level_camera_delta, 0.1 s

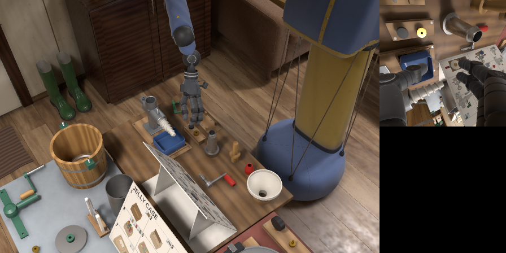R -42 1454 1295, -5 84 -55, 49 -46 -75, 61, tips 0 -42 176, 15 41 178, -15 41 178. Base. Camera 1621, -2 76 65, 100 3 0

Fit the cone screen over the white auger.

R512509503490518487501t500500500i500501500m500500500 B500500500
